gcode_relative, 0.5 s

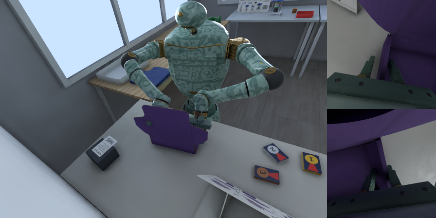R 547 -111 830, 0 -29 -96, 1 -96 29, 32. L 563 122 821, 50 1 -86, 0 -100 -1, 39. Base. Camera 1076 256 1508, -66 -38 -65, -37 91 -15

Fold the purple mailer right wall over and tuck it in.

T1 G91 G1 X0.4 Y0.9 Z-0.8 A5.8 B0.1 C0.0 S16.7
T2 G91 G1 X-1.1 Y-0.5 Z67.7 A0.0 B0.0 C0.0 S44.6
